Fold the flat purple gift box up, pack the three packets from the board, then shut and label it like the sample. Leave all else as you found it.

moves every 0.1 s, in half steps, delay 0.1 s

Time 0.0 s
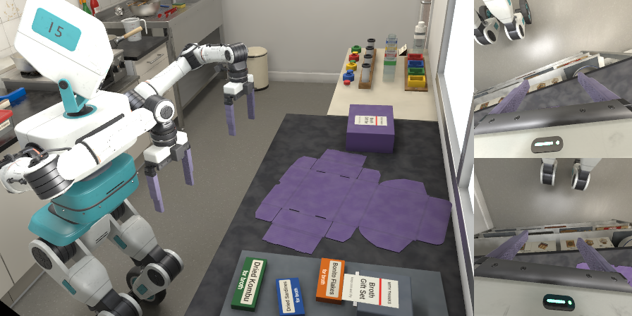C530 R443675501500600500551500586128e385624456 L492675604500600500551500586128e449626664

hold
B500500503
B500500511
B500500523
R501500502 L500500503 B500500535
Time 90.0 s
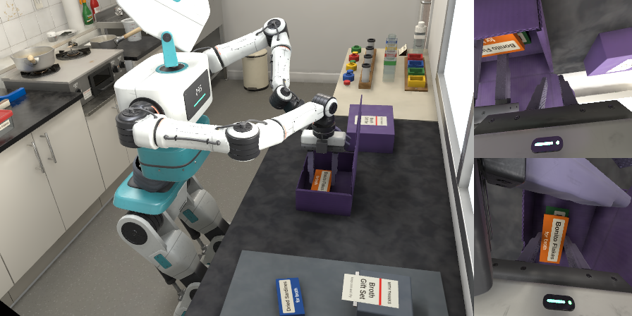C530 R553701544500600500596500471057e494633498 L578680566578557476530500595030e528606649

hold
hold
R500474500
R502434499
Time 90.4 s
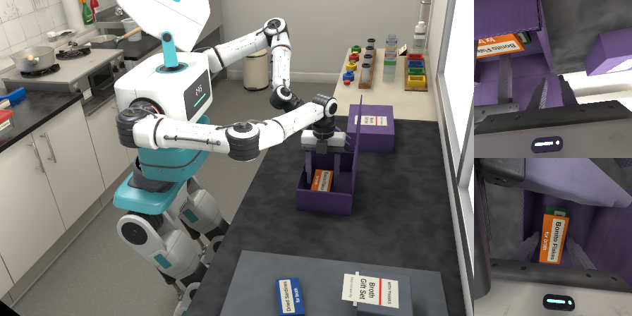C530 R553701544500600500596500471072e494632498 L578680566578557476530500595030e528606649

R497408490500498500504
R490408475
R481432444500496500500
R472468405500494500500
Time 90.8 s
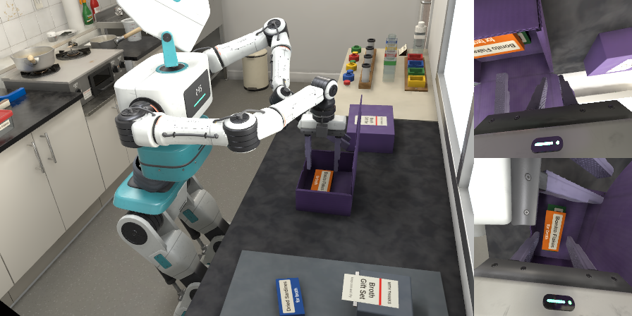C530 R552682540500600500596500472072e492623492 L578680566578557476530500595030e528606649

R464492383501492502500
R459502377501490502500
R459502377500490503500
R461500378498490501500
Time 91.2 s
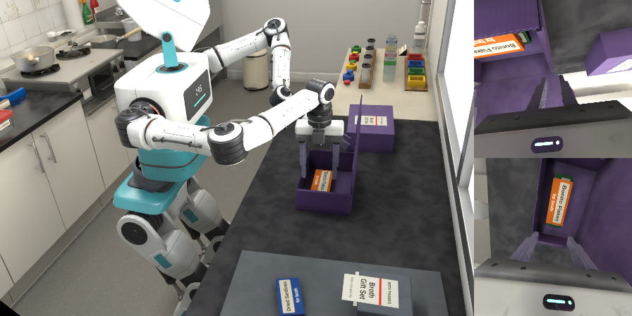C530 R544680514500600500598500479076e480624472 L578680566578557475530500595030e528606649

R461502378498492501500
R461506378498492501500
R459510382500492500500
R461514391500492500500
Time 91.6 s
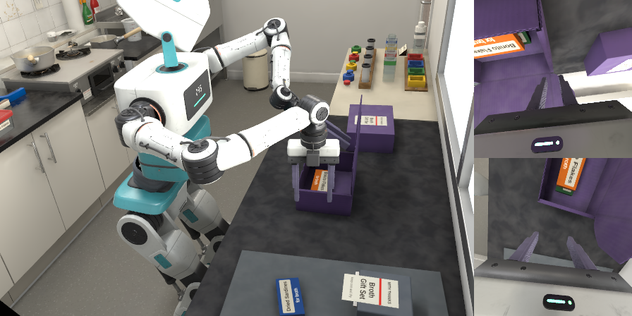C530 R537681491500600500599500484076e469625461 L578680566578557475530500595030e528606649

R461518396500492503500
R461520398498492501500
R461524398498492501500
R459524400500492500500
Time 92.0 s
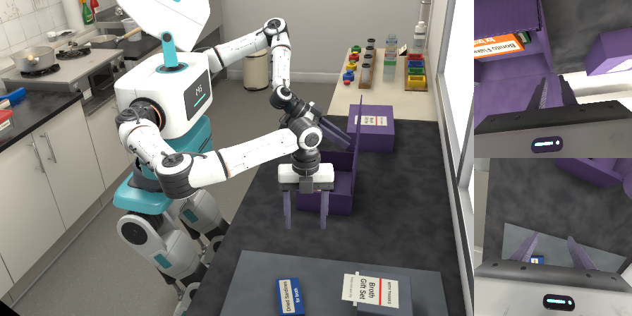C530 R527685465500600500600500492076e453628450 L578680566578557475530500595030e528606649

R459524400500492500500
R461524398498492501500
R461526398498492501500
R461524398499492498500
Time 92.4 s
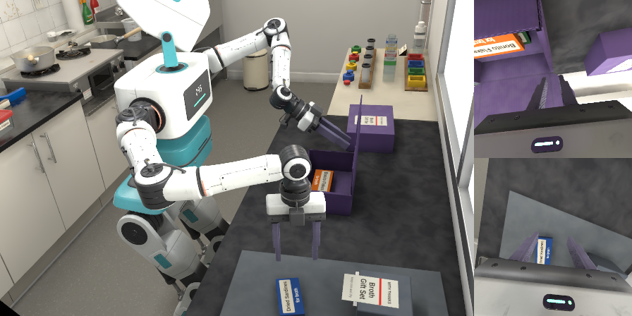C530 R520690446500600500600500497076e445629447 L578679566578557475530500595030e528606649

R470518422499494498500
R484508464
hold
R501498502498500501500
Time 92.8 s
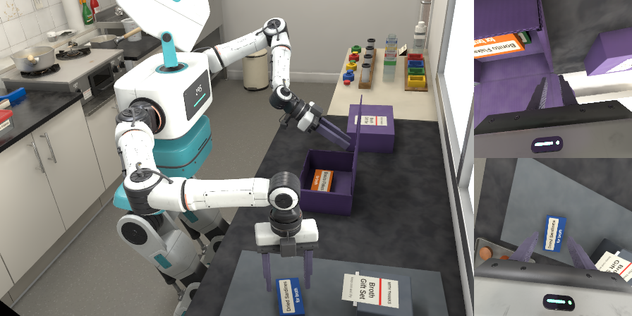C530 R514693430500600500600500501076e440631446 L578680566578557476530500595030e528606649

R501500502
hold
hold
R499516498
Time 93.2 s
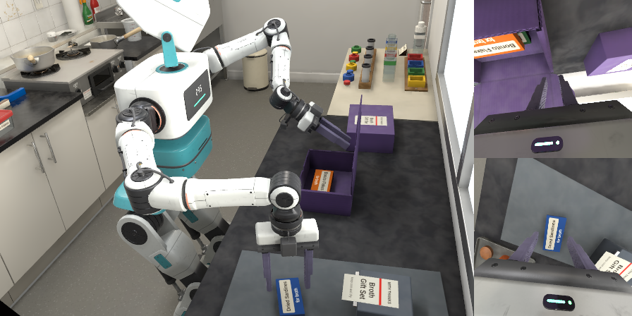C530 R514693430500600500600500501076e441631446 L578680566578557476530500595030e528606649

R499534496500500500497
R499542496
R500538500e497504500
R500526500
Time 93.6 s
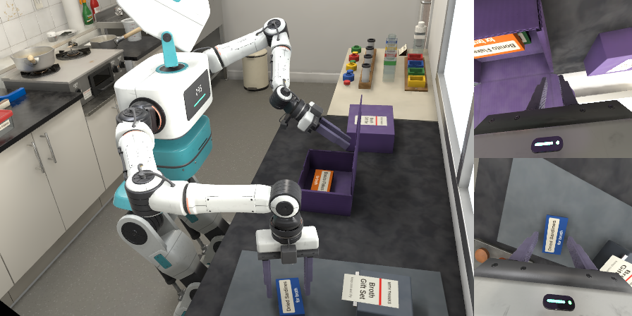C530 R514699429499600500600501501076e441632446 L578680566578557476530500595030e528606649

R500512500
R500506500500500500497
hold
R500500500500500500497
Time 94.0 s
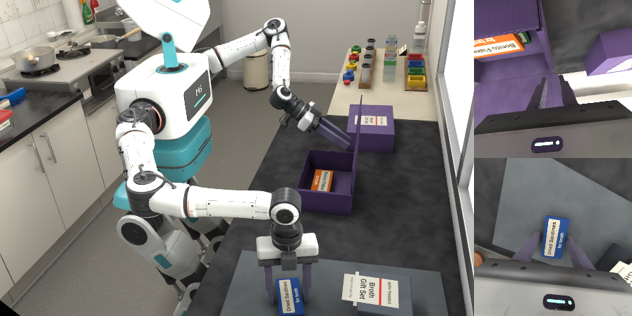C530 R514703429500600500600500501070e441633446 L578680566578557476530500595030e528606649

hold
R500498500500500500497
hold
R500500500500500500497
